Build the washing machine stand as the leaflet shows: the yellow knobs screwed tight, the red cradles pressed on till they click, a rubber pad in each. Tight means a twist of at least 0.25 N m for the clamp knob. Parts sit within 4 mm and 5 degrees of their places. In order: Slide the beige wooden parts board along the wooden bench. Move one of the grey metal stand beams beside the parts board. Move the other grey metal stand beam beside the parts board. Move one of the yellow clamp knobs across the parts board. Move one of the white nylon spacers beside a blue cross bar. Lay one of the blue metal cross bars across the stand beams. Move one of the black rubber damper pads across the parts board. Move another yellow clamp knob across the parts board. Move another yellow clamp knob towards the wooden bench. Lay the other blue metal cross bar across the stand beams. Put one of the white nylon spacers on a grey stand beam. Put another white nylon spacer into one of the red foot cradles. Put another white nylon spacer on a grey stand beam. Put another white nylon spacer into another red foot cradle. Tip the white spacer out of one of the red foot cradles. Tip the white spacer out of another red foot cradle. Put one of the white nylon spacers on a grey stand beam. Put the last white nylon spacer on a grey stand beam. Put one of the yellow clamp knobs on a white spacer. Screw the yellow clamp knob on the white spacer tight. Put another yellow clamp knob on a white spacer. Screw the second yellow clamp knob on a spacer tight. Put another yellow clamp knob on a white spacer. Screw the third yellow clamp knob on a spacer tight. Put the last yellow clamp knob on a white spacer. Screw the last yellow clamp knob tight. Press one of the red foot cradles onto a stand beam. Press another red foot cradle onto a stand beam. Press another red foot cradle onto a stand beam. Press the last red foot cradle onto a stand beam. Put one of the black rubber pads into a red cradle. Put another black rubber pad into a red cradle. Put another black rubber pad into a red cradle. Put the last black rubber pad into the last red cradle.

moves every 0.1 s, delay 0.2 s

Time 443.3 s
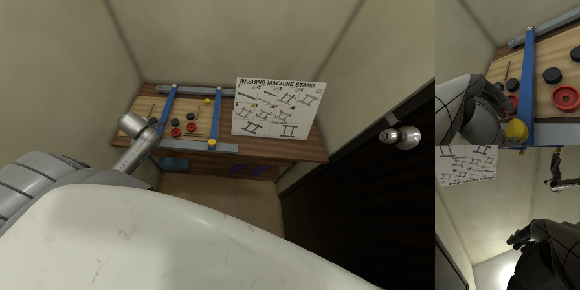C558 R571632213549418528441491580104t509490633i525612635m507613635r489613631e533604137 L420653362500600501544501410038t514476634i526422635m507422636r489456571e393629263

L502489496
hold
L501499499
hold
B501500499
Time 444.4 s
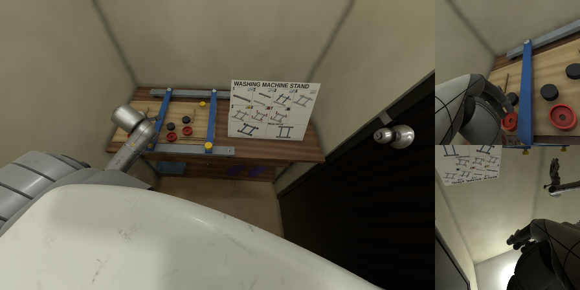C558 R571633214549418527441491580104t509490633i525612635m507613635r489613631e533604140 L420645362500600501544501410038t514476634i526422635m507422636r489456571e392628269

B549521455
B539517464
B525511476
B511505489
hold
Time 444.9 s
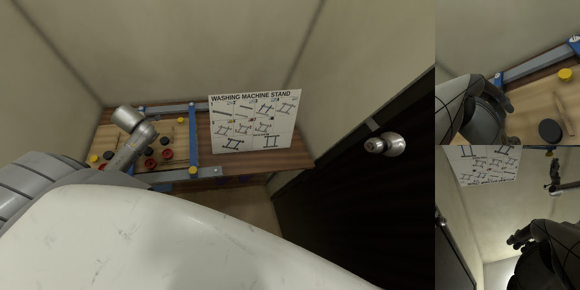C559 R571632212550418528441492580104t509490633i525612635m507613635r489613631e533604135 L421646360499600500544500410038t514476634i526422635m507422636r489456571e392627264

hold
hold
hold
hold
L501500501
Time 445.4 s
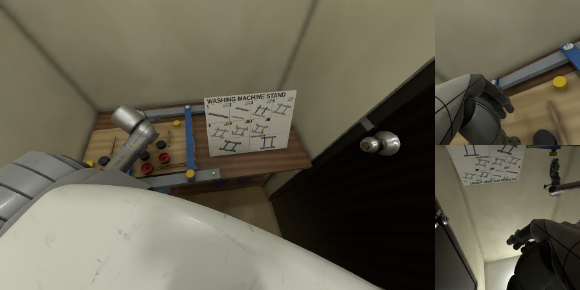C558 R571632213549418527441491580104t509490633i525612635m507613635r489613631e533604138 L420646361500600501544501410038t514476634i526422635m507422636r489456571e392628267

hold
hold
hold
L502500502
L506503509t499504500i500496501m500496500
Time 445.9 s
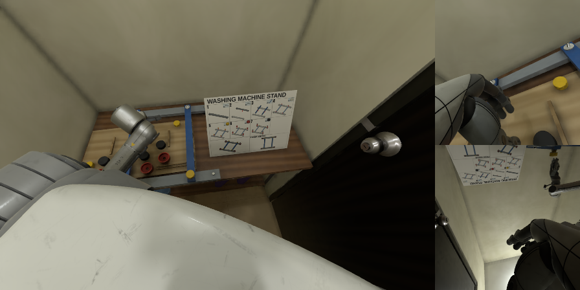C558 R571632213550418528441491580104t509490633i525612635m507613635r489613631e533604137 L420646361500600501544501410038t514476634i526422635m507422636r489456571e392628266

L512508518
L520513529500499500500i500497500
L526516538
L530519544500499500500
L531520546500499500500e527504542
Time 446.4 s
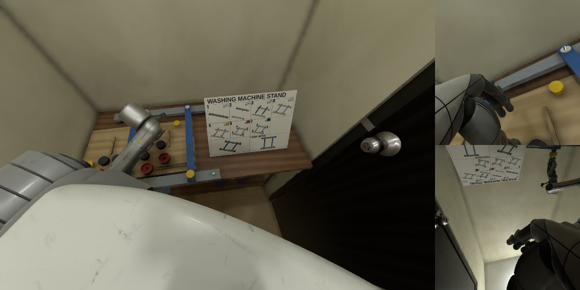C558 R571632213549418528441491580104t509490633i525612635m507613635r489613631e533604138 L425649368500600500545500411045t514480634i526419636m507418636r489456571e396630273

L529519544e526502539
L525516539501499500500e524501533
L520512529e520500524
L514508519e513500515
L507503509
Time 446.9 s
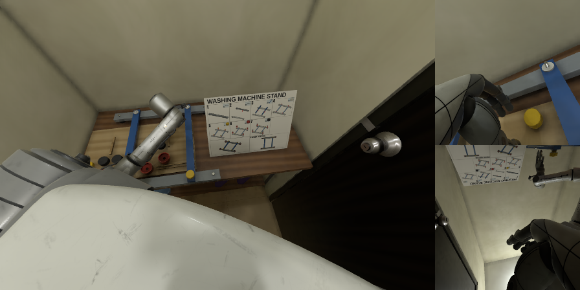C558 R571632213550418528441491580104t509490633i525612635m507613635r489613631e533604137 L439659390499600499546499411046t514480634i526418635m507418636r489456571e410632293

hold
hold
hold
hold
hold
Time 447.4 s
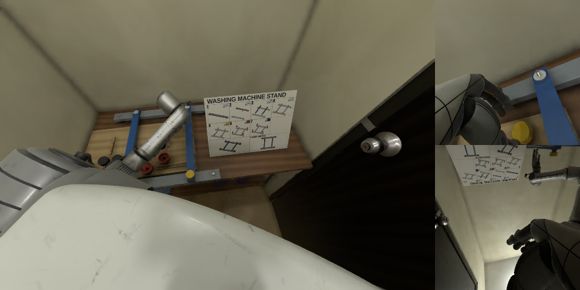C558 R571632213550418528441491580104t509490633i525612635m507613635r489613631e533604137 L443661395500600500546500411046t514480634i526418635m507418636r489456571e414632297

L500510500500499500500
L500519500
L500523499
L501520499
L501515499
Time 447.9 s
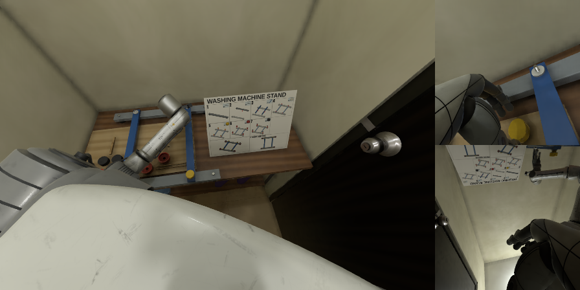C558 R571632213550418528441491580104t509490633i525612635m507613635r489613631e533604137 L442666395500600500547500412046t514480634i526418635m507418636r489456571e414632296

L500510499
L500505499
hold
hold
hold
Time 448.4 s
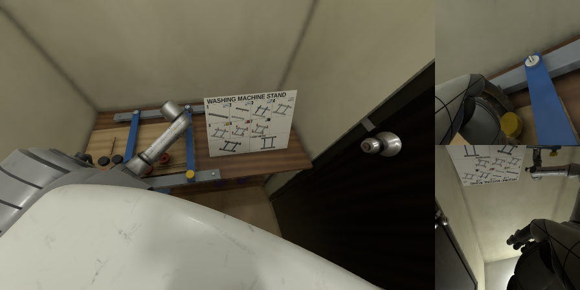C558 R571632213550418528441491580104t509490633i525612635m507613635r489613631e533604137 L442673395500600500547500412046t514480634i526418635m507418636r489456571e415634294

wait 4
Lt501495500i500503500m500504500
Lt501491500i500507500m500507500
Lt502489500i500510500m500510500
Lt501495500i500510500m500506500
Lt500501500i499500500
L500499499t501484495i499506498m500507497r500500499
Lt504467488i498513495m500513494r500500497
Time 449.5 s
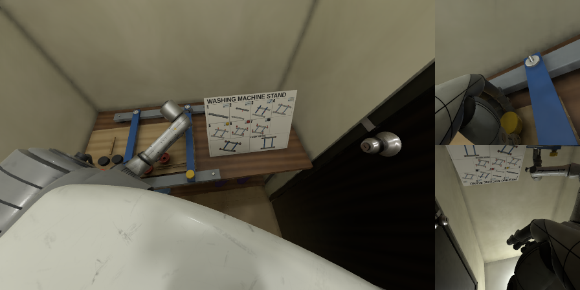C558 R571632213550418528441491580104t509490633i525612635m507613635r489613631e533604137 L442673395500600500547500412031t515473635i526426636m507426636r489456571e415634294

Lt505458481i498520493m499519491
L500495500t505460482i497521493r500500497
L500488500t505460482i497522493m499520491r500500497
L493480500500498500500t504461483r500500497
L480475502500494500500t504462483m500519492r500500497e490493505
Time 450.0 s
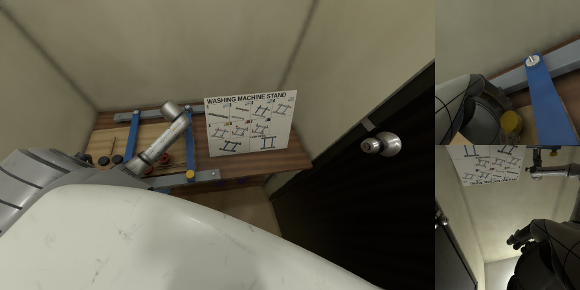C558 R571632213550418528441491580104t509490633i525612635m507613635r489613631e533604137 L442672395500600500547500412027t515469633i526426635m506427635r489456568e415634294

L463474504500489500500t504464485i497521494m500518493r500499497e486491506
L448477506500484500500t503466486i497519494m500517493r500499497e485491506
L439480506500482500500t503467487m499516493r500499497e485491506
L436481507500481500500t503469488i497517495m499516494r500499498e485489508
L436481507500481501500t503470489m499515494e486487510
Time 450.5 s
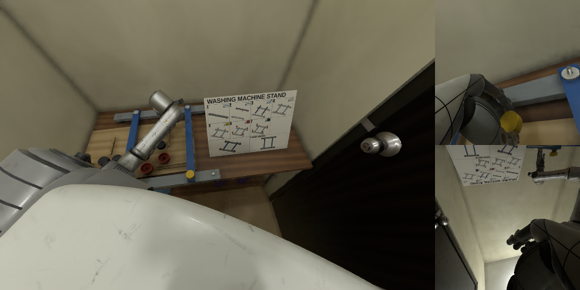C558 R571632213550418528441491580104t509490633i525612635m507613635r489613631e533604137 L428661397500600500559500420027t515470634i527426635m507427635r489456563e410630296

L436480507500480501500t502471489r500498499e487486513
L438481506500481501500t502471489e487485514
L442482506500483501500t502471489i498516495m500514494e488485515
L452485505500485501500t502470489i497517495m499515494e490487513
L465488503500489501500t503469489
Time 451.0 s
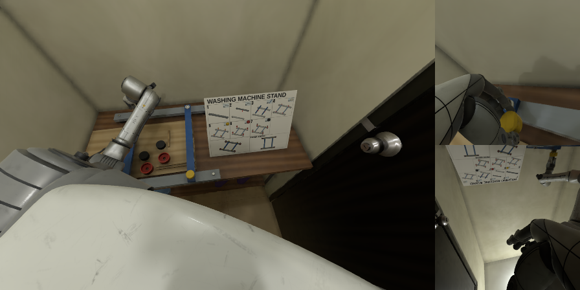C558 R571632213549418528441491580104t509490633i525612635m507613635r489613631e533604137 L395652401501600500583499444027t515470634i526426635m507427635r489453560e403624302

L480493501500493501500t503469489i497518495
L492496500t503468488
Lt503468488
Lt502469488
Lt502469488
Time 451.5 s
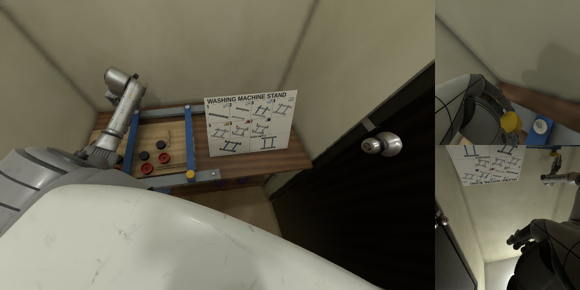C558 R571632212550418528441491580104t509490633i525612635m507613635r489613631e533604137 L379647402501600500591499459027t515470634i525426635m506427635r489453560e400619306

L503502504500500501500t502469488
L507508511501501502500t502469488
L511512515501501502500t502469488
L511513515501501502500t502469488
L508512511501500502500t502469488
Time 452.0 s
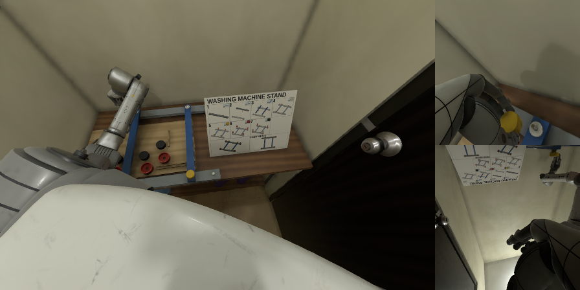C558 R571632213549418528441491580104t509490633i525612635m507613635r489613631e533604137 L381649405499600501591501458027t515470634i525426635m506427635r489453560e401619308

L504511505t501469488
L502510501t501469488
L500508499t501469488
L500507499t501469488
L501507499t501469488
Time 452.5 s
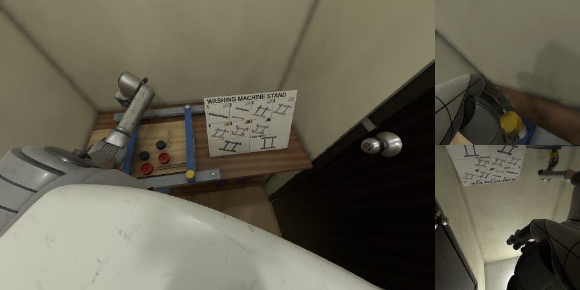C558 R571632212550418528441491580104t509490633i525612635m507613635r489613631e533604137 L383656410497600501591503458027t515470634i525426635m506427635r489453560e405620311

L501505499t501469488
L501502499t501469488
L501500499t501470488
Lt500470489
Lt500470489m501515494
L501500499500512500500t500470489
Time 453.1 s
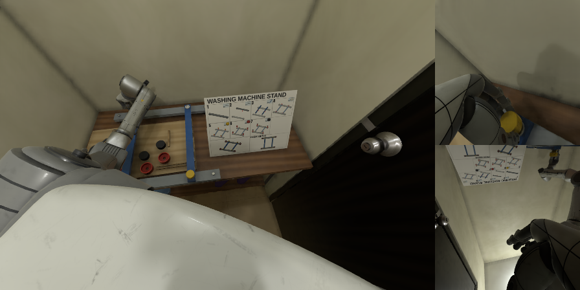C558 R571632213550418528441491580104t509490633i525612635m507613635r489613631e533604137 L383659410497600501591503458027t515470634i525426636m506427635r489453560e406621310

L500500499500534500500t500470489e468495473
L499500499500551500500t500470489
L499500499500557500500t500470489
L500500499500558500500t500470489
L500500500500558499500t500470489m499514494
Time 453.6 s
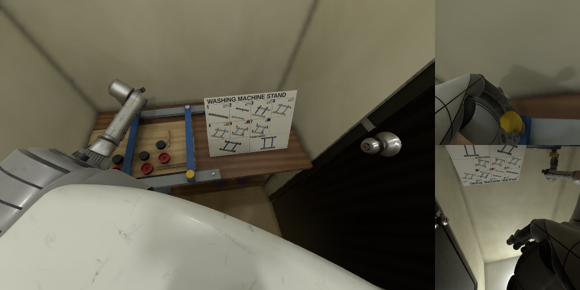C558 R571632213549418528441491580104t509490633i525612635m507613635r489613631e533604137 L382659410497600502560503420027t515470634i526426635m507427635r489453560e395619302

L500500500499556499500t500470489
L500500499499552499500t500470490i498517495
L499500500500549499500t500470489m500514495
L499500500500548499500t500470489
L500499501499549499500t500470489
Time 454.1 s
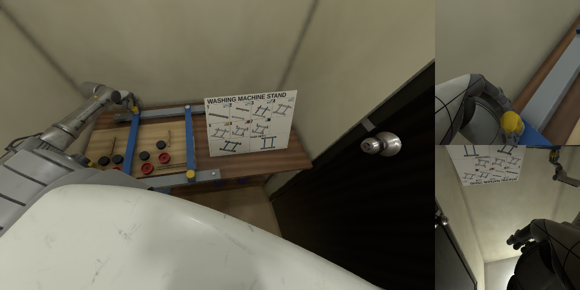C558 R571632213549418528441491580104t509490633i525612635m507613635r489613631e534604137 L382659410499600502467501406027t515470634i526426635m506427635r489453560e374597299

L501499501499540499500t500470489
L501499500500528499500t500470489
L501499499500521500500t500470489
L501499499499519501500t499471490
L501499500499518501500t499471490
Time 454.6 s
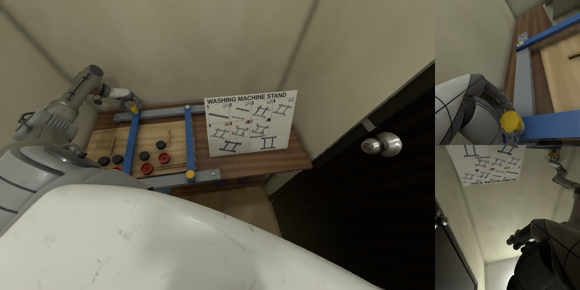C558 R571632212550418528441491580104t509490633i525612635m507613635r489613631e533604137 L382659410502600502415502447027t515470634i526426635m507427635r489453560e380589316

L500499501499518501500t499471490
L501499500500515500500t499471490
L502498499t499472490
Lt499471490
Lt499471490m499513495
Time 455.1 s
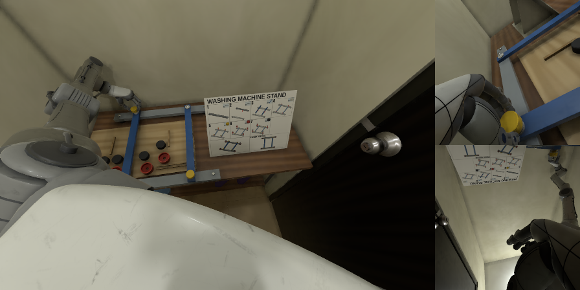C558 R571632212550418528441491580104t509490633i525612635m507613635r489613631e533604137 L382659410502600501404503473027t515470634i526426635m507427635r489453560e395582335

Lt499471490
Lt499484496i499509498m500507498
L501499499499499499500t500498500i500501500m500501500
L501499498499498499500t500501500i500499500m500499500e506498506
L501499498499497498500e501502499
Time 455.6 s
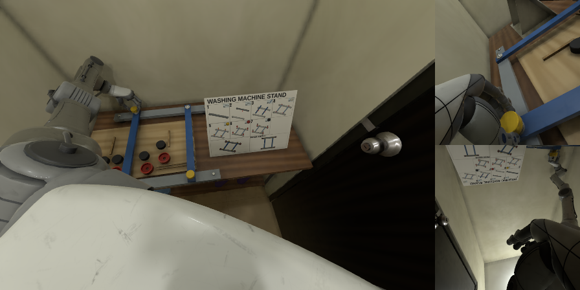C558 R571632212550418528441491580104t509490633i525612635m507613635r489613631e533604137 L382659410502600501404502474028t515471634i527426636m507427635r489453560e396582336

L499499499500494499500i500499500m500499500
L499499499500487500500t500500499i500499500m500499500
L499499498500480500500t500503500i500495500m500496500
L500498497500477499500t499504500
L501498498501477499500
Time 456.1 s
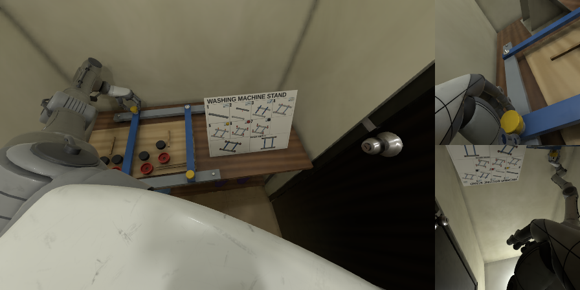C558 R571632212549418528441491580104t509490633i525612635m507613635r489613631e533604136 L382659410503600499408502460032t515473634i527424636m507425636r489453560e392585330

L501499498501471500500i499500500r500502504
L501500498500460501500i499502500r500501505e476517451
L502500497500451500500r500501506e487528450
L503499497501448500500r500501506e500535458
L503498498502447500500i500501500
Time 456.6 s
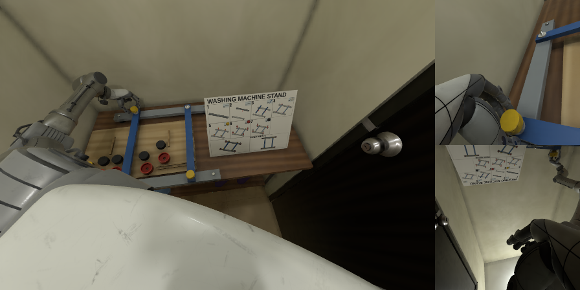C558 R572632212550418528441491580104t509490633i525612635m507613635r489613631e533604137 L381659410502600499443500418039t514476634i526421636m507422636r489454564e378594308

L504498500501446501500r500502504
L503499501501445501500r500501502e540544499
L503499501500444502500
L503500501500444502500
L503499501499444502500
